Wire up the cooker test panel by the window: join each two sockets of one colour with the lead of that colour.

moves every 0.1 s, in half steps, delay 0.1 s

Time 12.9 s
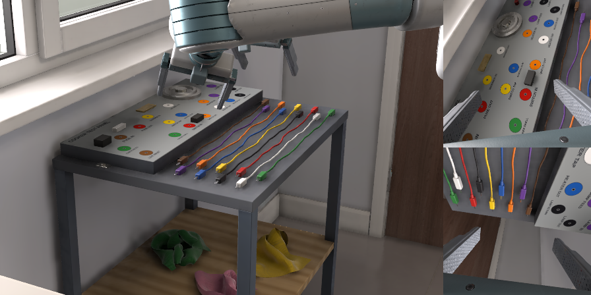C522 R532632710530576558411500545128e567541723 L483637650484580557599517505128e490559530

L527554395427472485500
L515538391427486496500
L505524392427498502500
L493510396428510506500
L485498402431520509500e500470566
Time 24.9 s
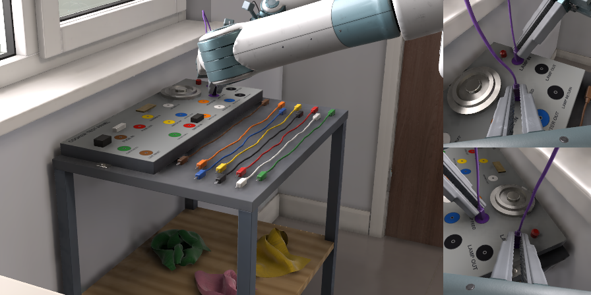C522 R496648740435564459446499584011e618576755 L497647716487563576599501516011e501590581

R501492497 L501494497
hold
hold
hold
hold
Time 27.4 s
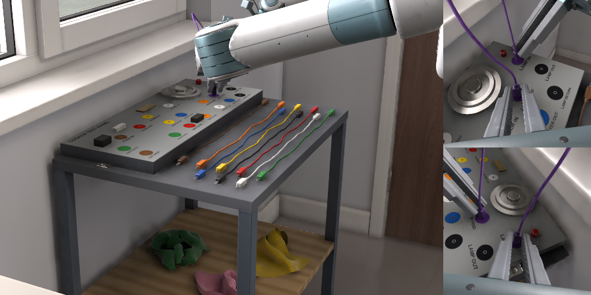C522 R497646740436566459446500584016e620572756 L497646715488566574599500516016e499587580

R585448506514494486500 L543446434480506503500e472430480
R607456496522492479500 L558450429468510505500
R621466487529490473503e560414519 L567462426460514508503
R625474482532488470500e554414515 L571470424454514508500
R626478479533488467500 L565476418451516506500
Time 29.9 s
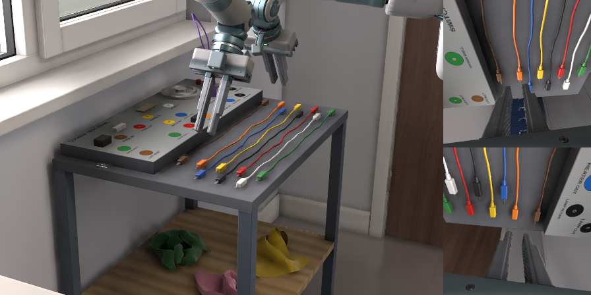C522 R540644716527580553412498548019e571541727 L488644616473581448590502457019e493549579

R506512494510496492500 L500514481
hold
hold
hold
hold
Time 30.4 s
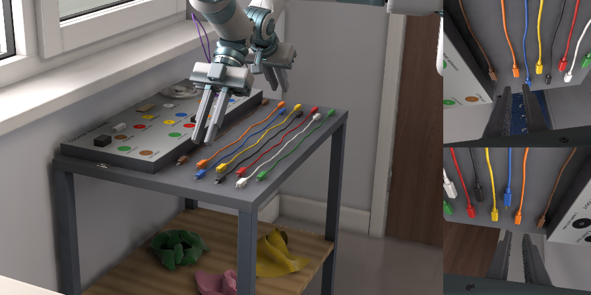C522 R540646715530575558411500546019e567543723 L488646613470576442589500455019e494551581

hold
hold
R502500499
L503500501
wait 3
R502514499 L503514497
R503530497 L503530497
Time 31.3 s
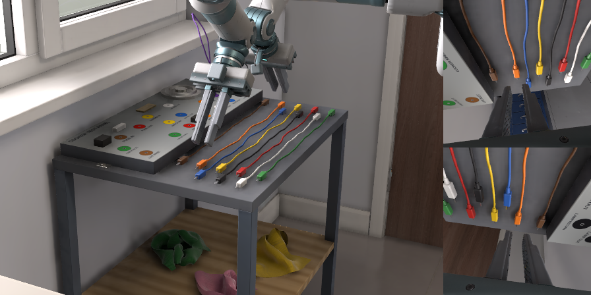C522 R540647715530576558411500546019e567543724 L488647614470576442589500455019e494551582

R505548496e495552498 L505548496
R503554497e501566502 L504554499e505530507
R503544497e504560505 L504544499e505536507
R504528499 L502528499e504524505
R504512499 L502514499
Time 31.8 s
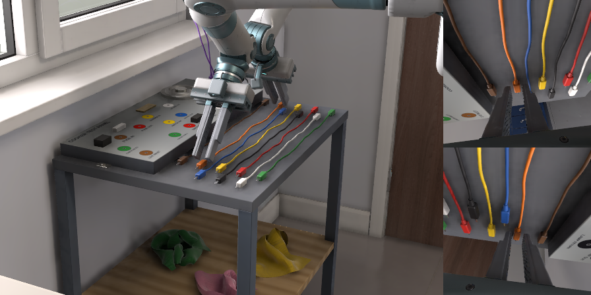C522 R541656715530575558411500546019e567553724 L488656614470576442589500455019e495558583

R502504499
hold
R500500500500500500481 L502498499500502500481
L502498499
hold
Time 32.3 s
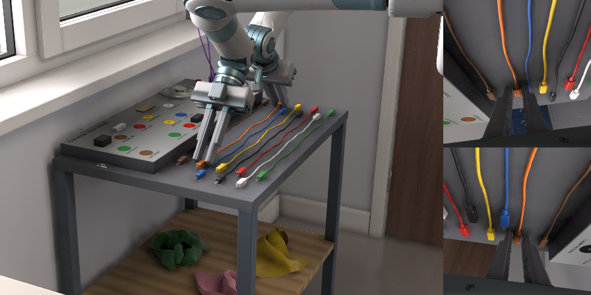C522 R541657715530575558411500546011e568554724 L488657613470576442589500454011e495559583

hold
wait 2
R503482497498502505500 L502486499506500498500
R503466497491504512500 L502470499511500496500
R504444499484510520500 L503448501520498491500
R504432501478514527500 L506434504529498486500
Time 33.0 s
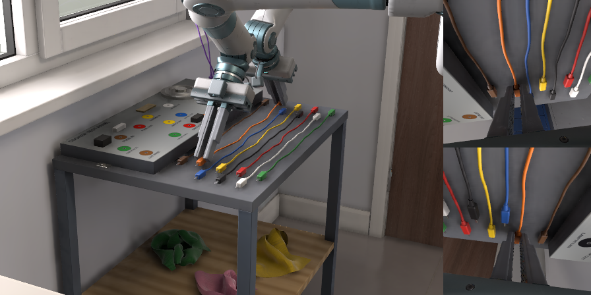C522 R541653715527579555412497548011e571550728 L488653614471579446589501454011e493555579

R506432504475518530500 L505432509534500482500
R505438507471518533500 L505440513538500480500
R503446508472518535500 L503446516540500480500
R503448509470518536500 L504450518540500480500e489470408
R505450509470520536500e607476564 L506450517540500480500
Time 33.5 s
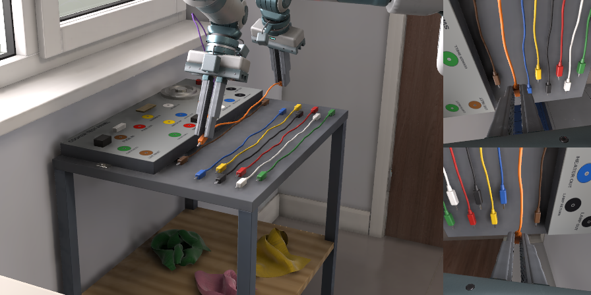C522 R541641716512593535421487560011e590541744 L489641617483594469589501454011e489546559

R505448509470520536500 L506450517540500480500
R505452507472520535500 L507452519540500480500
R503458508472518535500 L508458518540500480500
R502472506472518535500 L510470522540500480500
R505484507470518536500 L512480523540500480500
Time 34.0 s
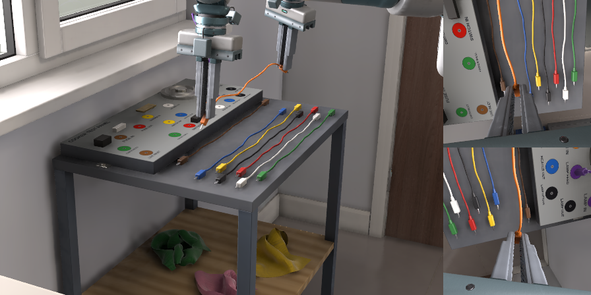C522 R542632718491598515434483573011e614539755 L490632621497600496589501454011e489544541

R506490504470518536500 L513488525540500480500
R506494506470518536500 L515490524540500480500
R504494505472518535500 L516492526540500480500
R504494505473518537500 L516494526540500480500
R504492505471520538500 L516494526540500480500e512542445
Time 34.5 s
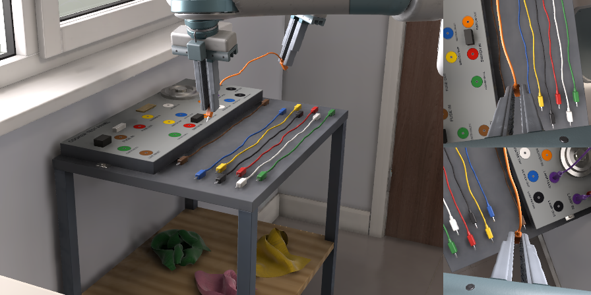C522 R543631720467594498449484584011e637546761 L493631626512596524589500454011e490552526

R501492502471520538500 L514494527540500480500e514544449
R485494495472518535500 L514494535540500480500e512546462
R465498478473516533500 L512496547538500480500e509548478
R432502458475516532500 L508498571535498484500
R405506440475516530500 L505502594531498485500
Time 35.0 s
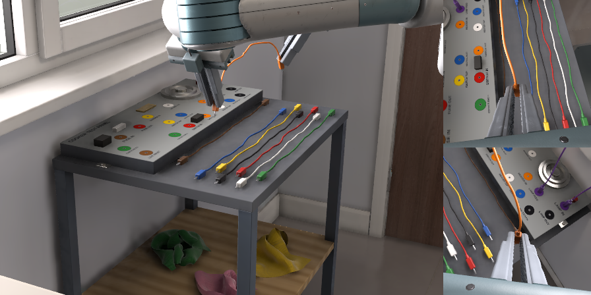C522 R538630718444582486464491593011e650553762 L496630635525584548589500454011e493561519

R385510432478514529500e413546494 L504506613527500486500
R375512434480512526500 L502508622525500487500
R370514448484510520500 L497510624526500489500e494556587
R367516464488506515500 L491512620524498490500
R365518477493506511500 L479520609521498493500
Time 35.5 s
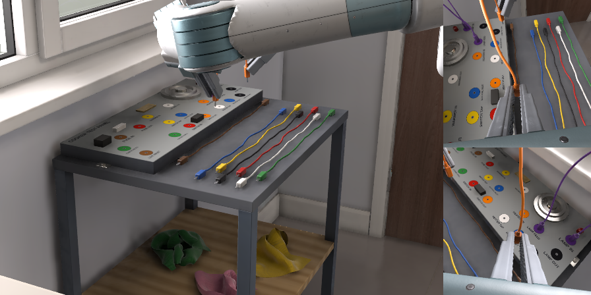C522 R512633706430569481473499596011e630562760 L495632660533571562589499454011e491572535

R368522487496504508500 L468530596515498495500
R390530490 L468540573509498497500
R420536494499502504500 L475544549506498498500
R454536495 L487538524
R480528498 L494526508503500501500
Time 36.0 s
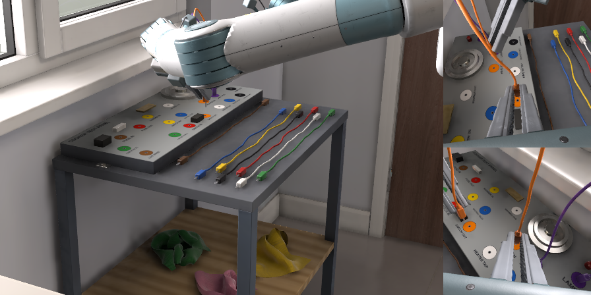C522 R491640705427566481474500597011e613569754 L490640675534566567589500455011e493582549

R495516498 L500514500
hold
hold
hold
hold
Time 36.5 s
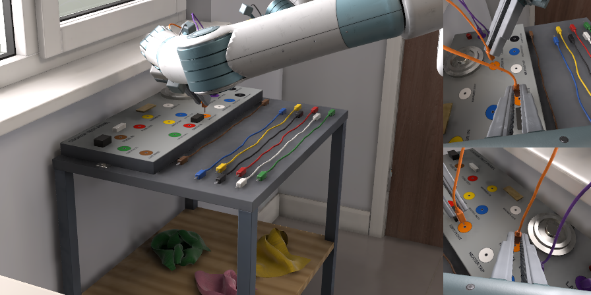C522 R490642704427566481475500597011e612571753 L490642675534565568589501455011e493584549

hold
hold
hold
R499502498 L502502499
R499508496 L502506499
R499514496 L504512499
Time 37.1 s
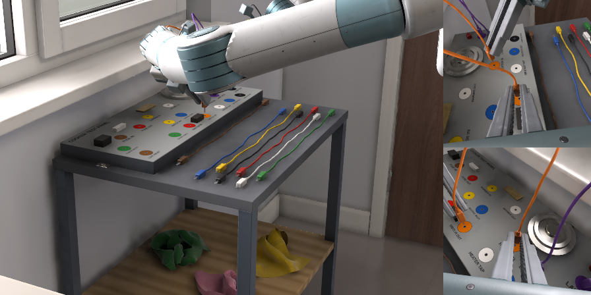C522 R490643705427566481475500597011e612572753 L490642675534565567589501454011e493584549

R499516496 L502516499
R501520497 L501522497e503510509
R501526497 L501526497
R502534499 L501536497
R502542499 L502542499
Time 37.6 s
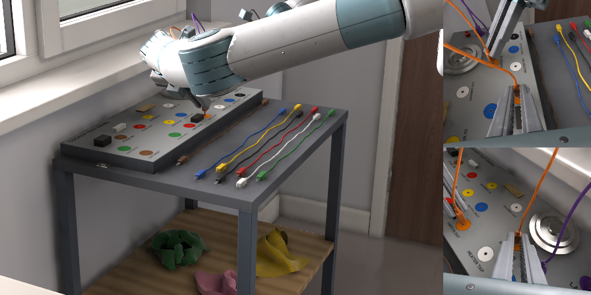C522 R490646704427565481475499597011e612575752 L490646675534565568589501454011e494586550

R502536499 L502536499
R500530500 L502530499
R502510499e487488498 L502510499
R502498499 L502496499
R502494499 L502494499
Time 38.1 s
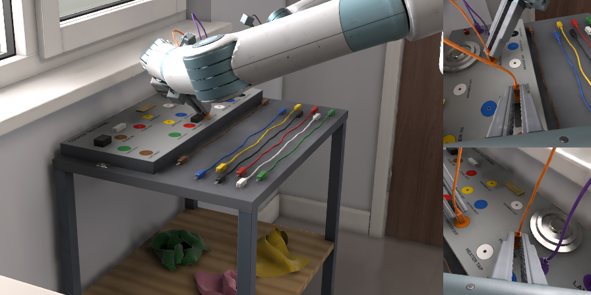C522 R490648704426564481474499597011e612576752 L490647675534564569589501455011e495588550

hold
hold
hold
R502494499500500500510 L501494497500500500510
R502494499500500500505 L501494497500500500505
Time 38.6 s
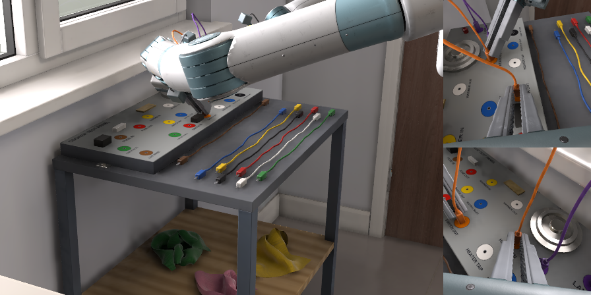C522 R490648704427566481474500597011e611574752 L490647675534565567589500454011e494586550

hold
hold
R508492497 L500492494
R518478502 L495480485
R539462503503498497500 L497464473496500501500
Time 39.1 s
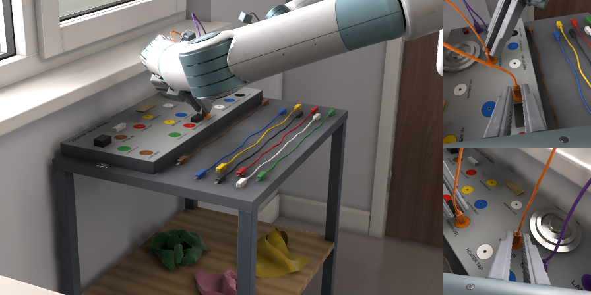C522 R491646705427566481474500597016e612573753 L489646674534566567589500454016e494586549

R563448503509496490500 L506450462491500505500e484448474
R582448499516490480500 L523444458482500510503
R593456493522486473500 L544448461471500514500
R599466486526482465503 L558458461464500517500
R602474483527482463500 L561466455460500520500
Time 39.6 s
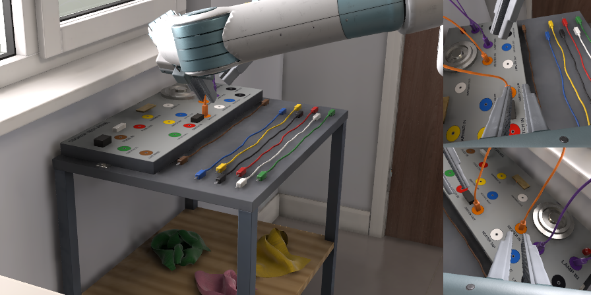C522 R506637704437576484468493594019e618560757 L495636667529576558589500455019e490570545

R596480483529480462500e480420497 L549472440459500521500e490436514
R587486482531480462500 L535478420459500521500e491408512
R576492482530480460500 L523482403459500521500
R566498483530480460500 L514482394459500521500
R562502483530480460500 L514486389456500520500
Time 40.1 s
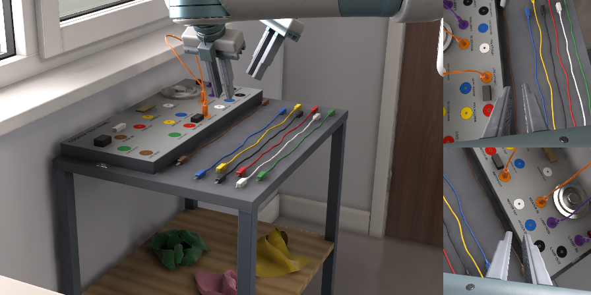C522 R523634701461592495452485587019e612545755 L502632651516593533589501455019e488552545

R557504482531482462500 L513488392456500520500
R557504482529482462500 L512496394456500520500
R558504484529482462500 L510502397459500521500e503450516
R558506484529482462500 L509510399459500521500
R558506484529480462500 L509516399459500521500
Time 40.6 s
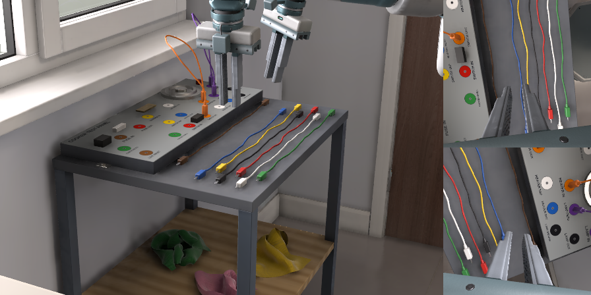C522 R535636698486598511437482576019e598538748 L504631629501600504589501455019e489540546

R558508484529480462500 L507520400456500520500
R560508485529482462500e417482440 L508520402456500520500
R560508485530482464500 L506522402457500522500
R560506485532482463500 L507522400457500522500
R560510485530480464500 L507524404459500521500
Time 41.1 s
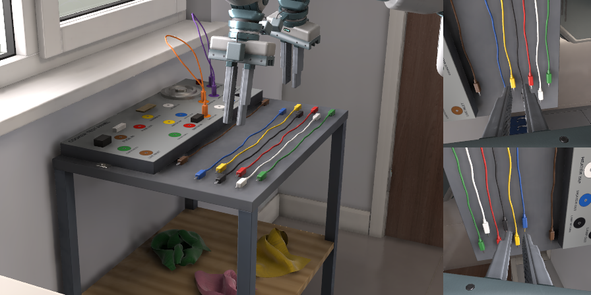C522 R547638695509594532423486562019e582534736 L505636609486596474589501455019e489537553

R559516486529482462500 L509528410459500521500
R554526485529482462500 L512534419459500521500e505522570
R550536487530482464500 L515540429459500521500
R544538487527484467500 L514538444464500517500
R533532491520486474500 L513532459471500514500
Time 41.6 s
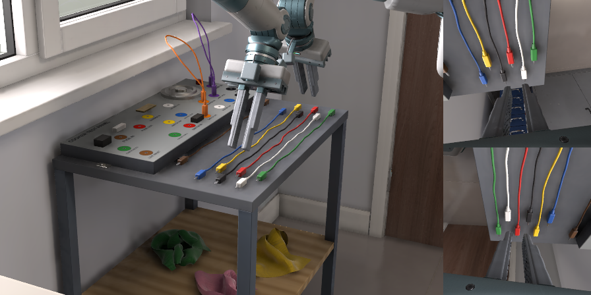C522 R558644692526581553413496550019e566540721 L507644593474582448589500455019e490542566

R523520492513492483500 L508520474482500508500
L507510485489500506500
R506504498503498497500
hold
R502500499
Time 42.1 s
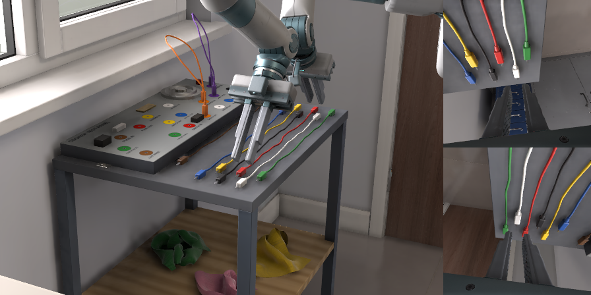C522 R560646691530575558411500546019e561544716 L508646589470575442589501455019e491545571

hold
R502500499 L503502501
R504514499 L502514499
R505530496 L504530499
R505546496e489532487 L503546497
R504552494e489540487 L504554499
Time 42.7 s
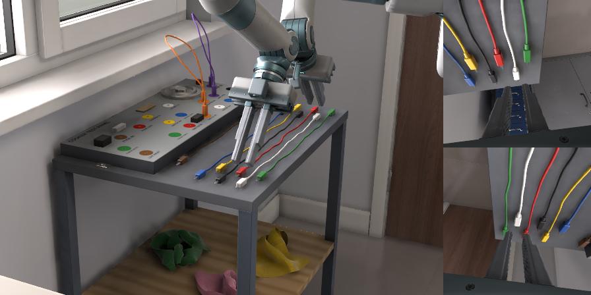C522 R561649691530575559411500546019e561548715 L508650589470575441589500455019e491549572

R503544497 L504544499
R503532497 L504530499
L502512499
hold
L502500499
